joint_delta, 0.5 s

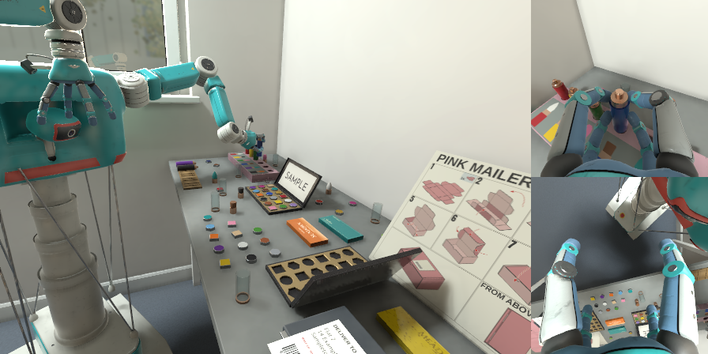R joints 111 25 -63 105 112 -96 16, 288 26 307, 0 0 -100, 0 100 0, 126, tips 0 -73 123, 72 0 123, 0 72 123, -72 0 123. L joints 66 109 -113 117 -156 87 97, 235 751 131, -3 94 -34, 73 25 64, 31, tips 0 22 122, 22 0 122, 0 -22 123, -24 0 122. Torso joints 387. Base. Camera 1032 -212 402, -58 74 -33, 78 63 4

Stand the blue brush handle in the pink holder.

L478457490459491510545486t500491497i488500496m499515494r514500494 B500500500
